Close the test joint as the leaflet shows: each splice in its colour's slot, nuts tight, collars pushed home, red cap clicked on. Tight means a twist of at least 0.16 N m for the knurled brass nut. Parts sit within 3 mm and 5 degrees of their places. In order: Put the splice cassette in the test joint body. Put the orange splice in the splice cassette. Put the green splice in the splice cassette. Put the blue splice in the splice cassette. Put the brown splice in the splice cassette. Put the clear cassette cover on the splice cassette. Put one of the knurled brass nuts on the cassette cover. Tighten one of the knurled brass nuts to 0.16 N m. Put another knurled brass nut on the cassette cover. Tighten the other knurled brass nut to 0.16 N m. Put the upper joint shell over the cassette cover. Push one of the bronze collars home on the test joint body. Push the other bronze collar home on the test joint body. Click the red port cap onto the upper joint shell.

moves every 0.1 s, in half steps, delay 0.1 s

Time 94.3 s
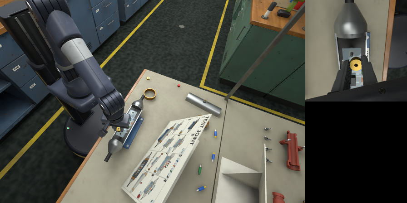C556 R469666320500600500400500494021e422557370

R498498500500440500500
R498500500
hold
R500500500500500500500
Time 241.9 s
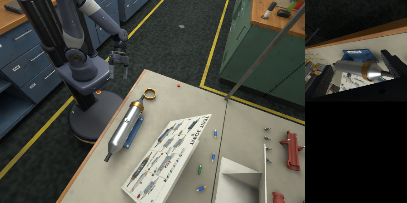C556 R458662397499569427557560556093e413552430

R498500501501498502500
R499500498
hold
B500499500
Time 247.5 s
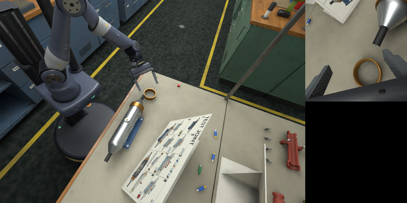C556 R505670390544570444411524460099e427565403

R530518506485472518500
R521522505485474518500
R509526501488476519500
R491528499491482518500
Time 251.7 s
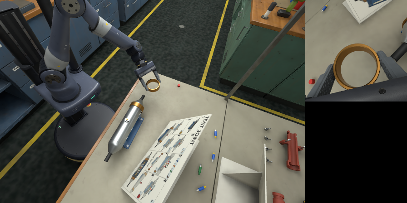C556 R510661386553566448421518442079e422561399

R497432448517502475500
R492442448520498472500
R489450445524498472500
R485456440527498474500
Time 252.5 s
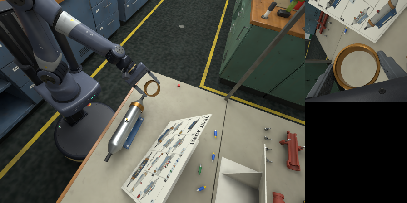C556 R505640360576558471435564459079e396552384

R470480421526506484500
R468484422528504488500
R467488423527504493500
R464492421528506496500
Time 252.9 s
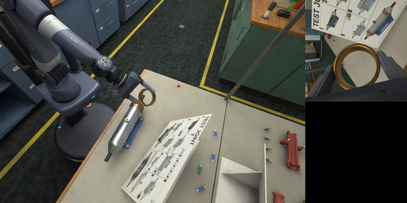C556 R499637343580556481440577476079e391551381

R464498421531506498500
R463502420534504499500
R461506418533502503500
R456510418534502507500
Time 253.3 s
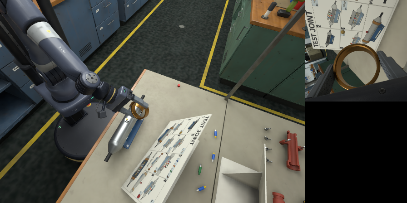C556 R491638326579560493439580497079e393552375

R455512420535502509500
R457516426536500511500
R460520429534498513500
R460522434533496516500
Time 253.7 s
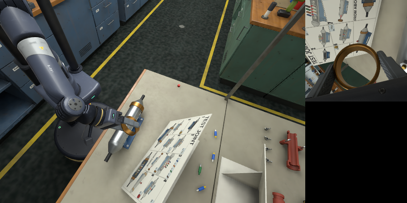C556 R482641309574567510433572518079e398556361

R459522436532496518500
R458524441530496519500
R459528444529496522500
R459530449528494524500
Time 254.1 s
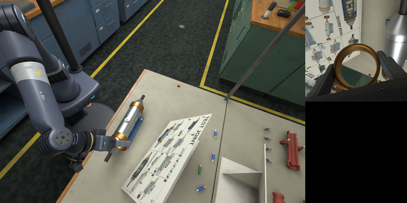C556 R473647296562573529422555530079e402563344

R460532453526494525500
R461534456526496525500
R463536460524496527500
R464538464523496528500
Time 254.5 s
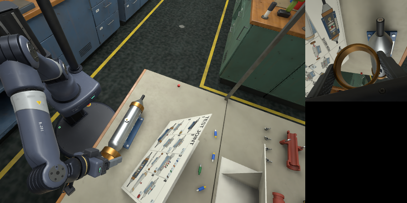C556 R465655286545577546412531535079e406575329

R464540470521496529500
R464544475521498529500
R462560477520502521500
R462576482517506511500
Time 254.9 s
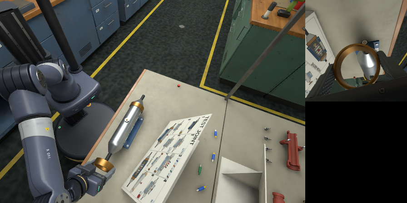C556 R457665279529576558407507537079e409589317

R469574496515506505500
R479556507512504504500
R490530508
R495508504
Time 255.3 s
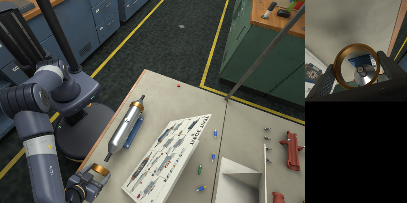C556 R453678279528572564409500540079e409597311

hold
hold
hold
R501496502502500499500
R507496513
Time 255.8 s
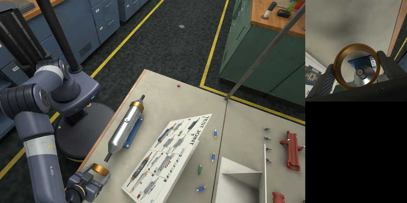C556 R453678279528571564409500540079e409597311

R516494533504498499500
R525492553504496499500
R528492562
R527494565
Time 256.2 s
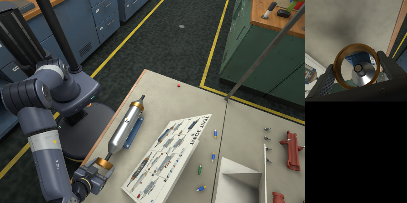C556 R457678289527570566408499539079e411592316

R526496561
R522496552
R516496539
R511496530
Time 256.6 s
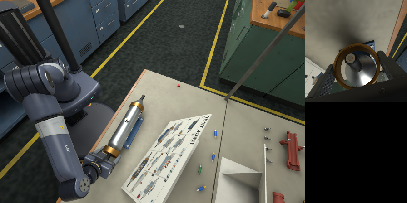C556 R462677300527570566408499539079e414586322

R510496528
R509496526
R509498526
R509496525
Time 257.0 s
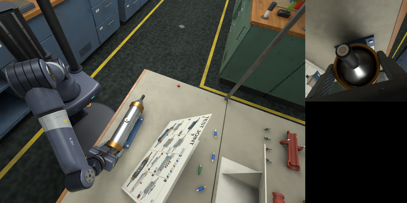C556 R464677306527570566408499539079e415584325

R509496525
R506496517
R503498509
hold
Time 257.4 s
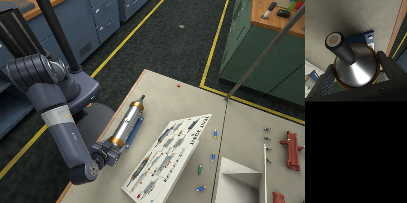C556 R466677309527570565408499539079e416582326

hold
R499498504502500499514
hold
hold
hold
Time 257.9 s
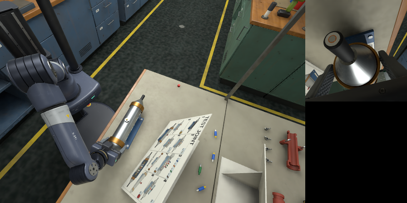C556 R466677309528570566408499539093e416582326

hold
hold
R492480482
R484462465
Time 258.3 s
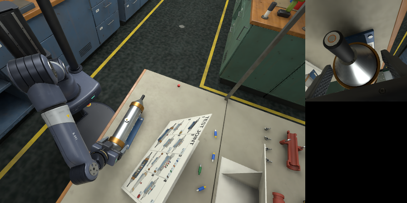C556 R465676308527570566408499539093e415582326

R478452457
R480452460499500498500
R486452486493502487500
R496454518488504479500
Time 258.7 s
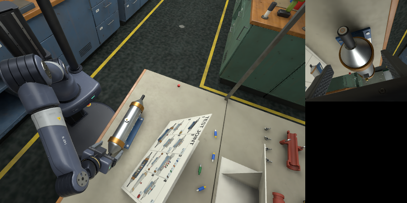C556 R462666301531570565408504540093e411579326

R504456541484504474500
R511456549481504471500
R517458554479502469500
R522460556477500470500
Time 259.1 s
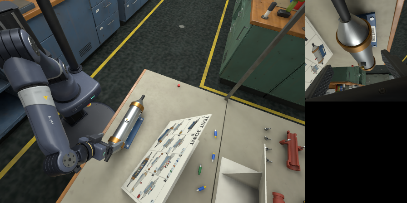C556 R464656311548569554413529540093e404567340

R526466557474498473500
R531470557472498474500
R533472558472496476500
R535476558472496476500
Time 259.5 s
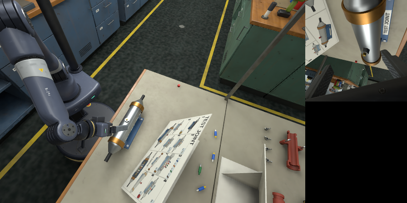C556 R471650323561568541420552530093e400558355

R539478558471494476500
R542482559471492478465
R545484561470490481500
R545488561470490481500
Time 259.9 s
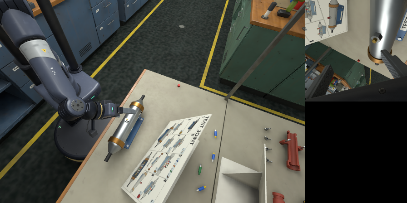C556 R480646336570565530429570512083e397554367

R547490562471488483500
R550492563469488483500
R552496564468486486500
R555500566468486488500
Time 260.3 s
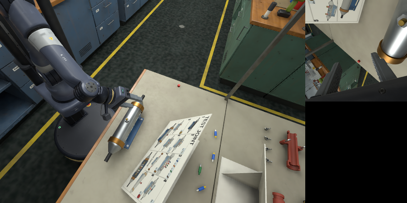C556 R491645350575562522439578488058e396552375

R557502567468486488500
R557504567469486490500
R560510568468486492500
R562514567466488493500
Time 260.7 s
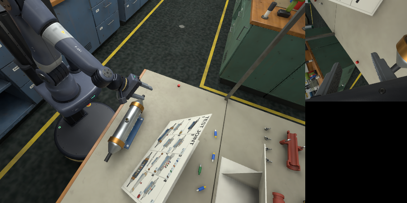C556 R503647365578561515447576463058e400553378

R564516567465488495500
R566520566466488499500
R566524566464490500500
R565526564465492502500
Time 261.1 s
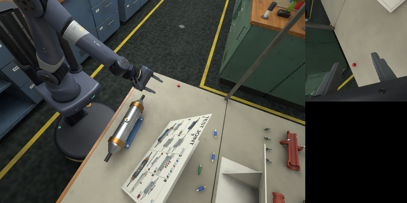C556 R518652379578562504452564439058e412556383

R567530563465492504500
R566534562465494508500
R565538560465496510500
R565544560466498512500
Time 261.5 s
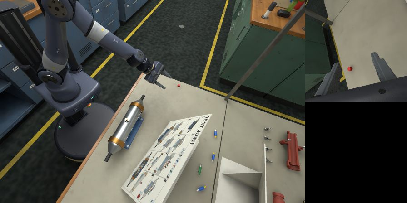C556 R532660393575566491453542423058e427563391

R566546555467498514500
R561550553469500515500
R554550547474502516500
R549548544477502514500
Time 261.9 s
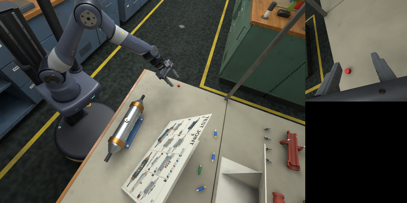C556 R546671405567570474449518416058e443577402

R545546537482502515500
R541544532484502514500
R530534525489500512500
R519526519494500508500
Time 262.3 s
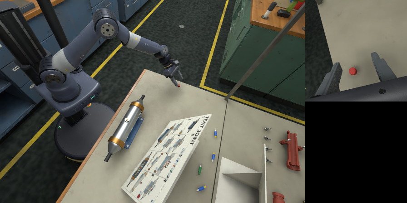C556 R555681412559573465448501415058e453591410

R510512509497500503500
hold
hold
hold
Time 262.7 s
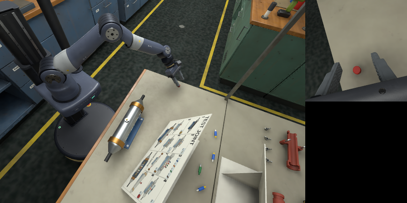C556 R556682414558573464448499415058e455594411

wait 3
R499496498
hold
hold
R497498499
hold
R499510503500500500478
R501534510
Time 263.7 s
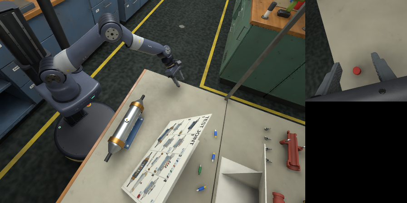C556 R556682413558573464448499415058e455595411

R503546514501500497500
R503542508
R498526501
R497510499
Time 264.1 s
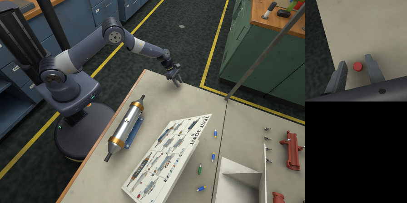C556 R557691415558573464447500415036e458600413

hold
hold
R497498499500500500476
hold
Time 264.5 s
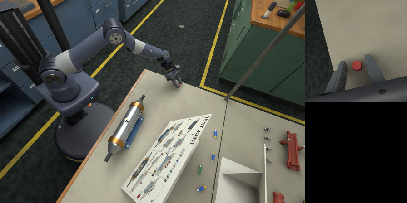C556 R557692415558573464448500415032e458600413

hold
hold
hold
hold
R498494501500500500493
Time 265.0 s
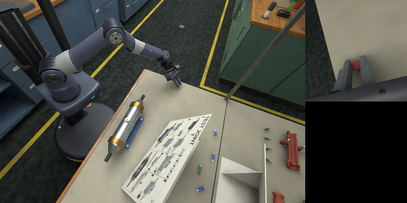C556 R557692415558573464448500415017e458600413

R497486499
R497474499
R497462499500500500504
R498458501
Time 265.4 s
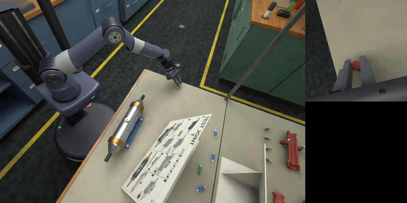C556 R557687415558573464448500415017e456597412

R498462501
R499476498
R499488498
hold
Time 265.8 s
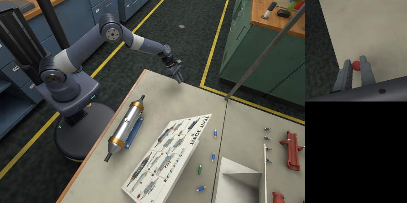C556 R557682415558573464448500415017e455595412

hold
R479488482499500503500
R458478464
R439468447497502503500
R429466438498504505500
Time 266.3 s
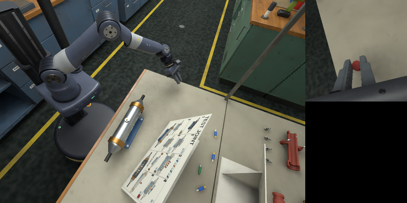C556 R552679410557574464448499415017e450586408

R424464433498504505500
R423464432497506503500
R423464432497506503500
R422466430499506503500
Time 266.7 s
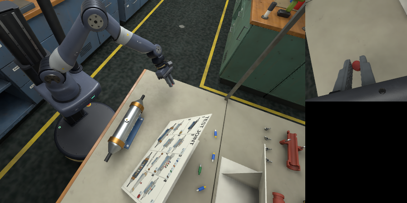C556 R536672396554574460445496417017e439573401

R422468430501506502500
R420468428500508500500
R420470430500508500500
R420470428500510500500
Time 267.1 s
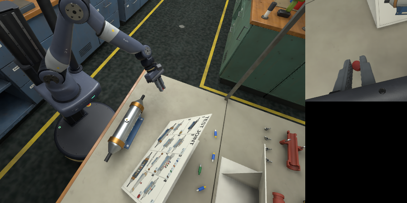C556 R519665380552575458441495419017e426562393

R422474430499510498500
R422476428499512498500
R420478428501512497500
R419478427501514497500
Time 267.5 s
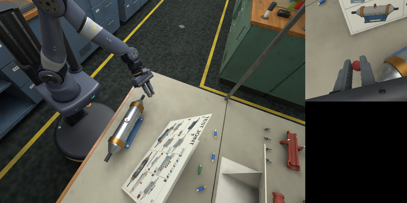C556 R502660365549574455435497424017e411556387

R419482427501516496500
R420488428499516496500
R420492428499518498500
R423496432502518499500
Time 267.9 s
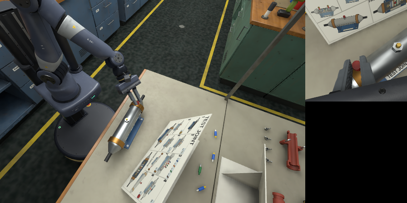C556 R485656349546573450427499432017e398552384

R435500442502516499500
R451504456500514500500
R472504476
hold
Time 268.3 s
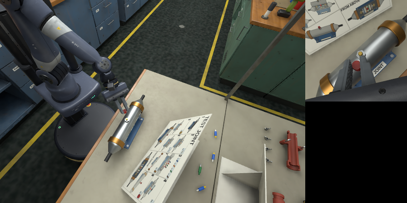C556 R473657338541573446420500440017e393551383

hold
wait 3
R500500500
hold
hold
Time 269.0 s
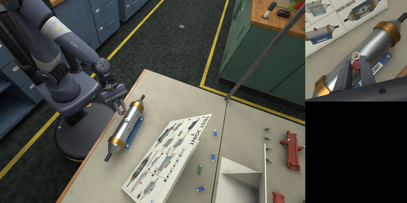C556 R472657338541573445420500440017e393551383

R499500498
hold
R501500496
R513504483
R523510469
R522514471
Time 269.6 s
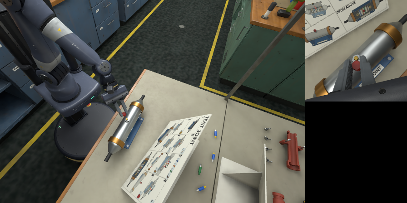C556 R475658334540573445420500440017e397552381

R513514483
R504510492499498498500
R499508498
R497508499
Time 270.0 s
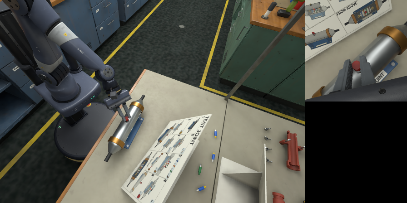C556 R477661332541573446420500440017e401553380

R499508498
R499508498
R498508501
R498512501
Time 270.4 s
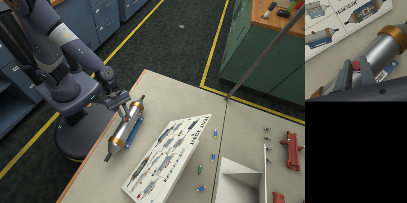C556 R477662332542573445420500440017e402553379

R497514499
hold
hold
R499508498
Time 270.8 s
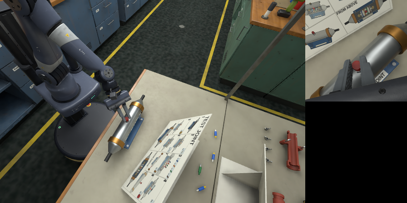C556 R477662332542572445420500439017e403553379

R499504498
R499500498
R497496499
hold
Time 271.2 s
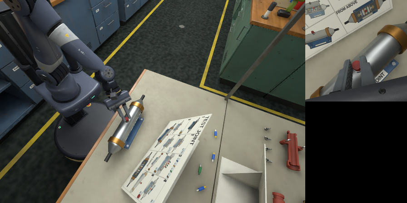C556 R477662332541573446420500439017e402553379

hold
R499496498500500500510
hold
hold
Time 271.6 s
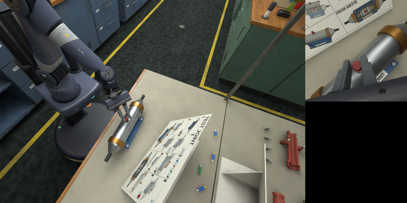C556 R477661332541573446420500439027e402553379

hold
R498500501
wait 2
R498482501
R496462501500500500523
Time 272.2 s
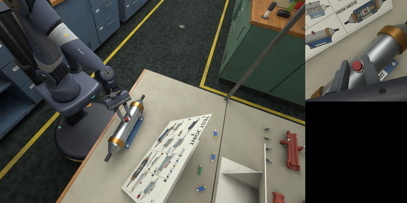C556 R477660332541573446420500439027e401553380

R484448508
R469444515
R460442520
R459442523
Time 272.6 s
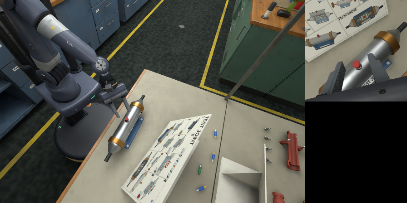C556 R472648335542573446420500439050e386551385

R464452519
R473466514
R485484505
hold
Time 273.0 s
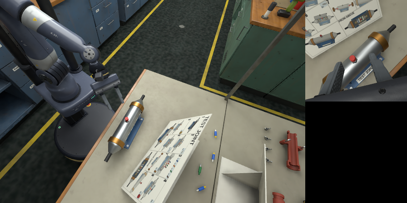C556 R466641338542573446421500439050e374551388

R499500498
hold
R500498500
hold
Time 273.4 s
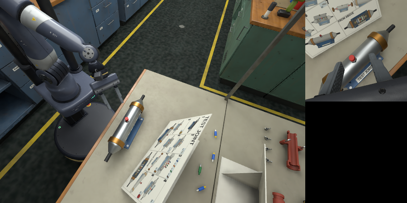C556 R466641338542573446420500439050e374551388

hold
hold
hold
hold
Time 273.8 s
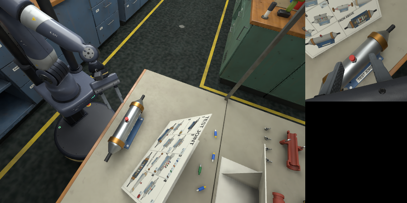C556 R466641338542573446420500439050e374551388

done
